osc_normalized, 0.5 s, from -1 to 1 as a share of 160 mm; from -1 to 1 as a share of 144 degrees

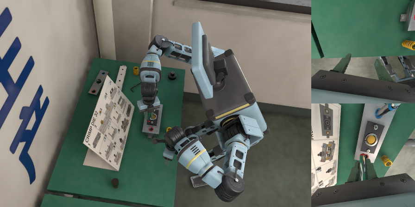R 486 23 972, -2 14 -99, -99 -16 0, 20. L 422 278 975, 0 1 -100, -55 -83 -1, 70. Base. Camera 679 842 2260, -16 -57 -81, -98 18 6

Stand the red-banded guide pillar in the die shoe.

[-0.064, 0.168, -0.152, -0.001, -0.003, 0.016, 1.00, 0.000, 0.000, 0.000, 0.000, 0.000, 0.000, -0.27, 0.000, 0.000, 0.000]
